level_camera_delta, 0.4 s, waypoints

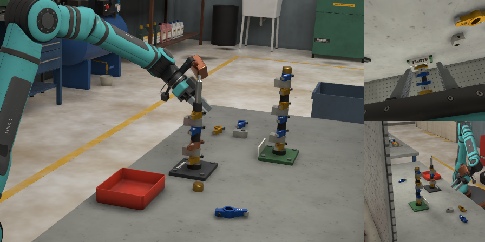R 105 499 1979, 73 64 -24, 31 0 95, 52. Camera 615, 1 26 96, 100 -5 0

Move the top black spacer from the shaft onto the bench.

R459438360500501500500
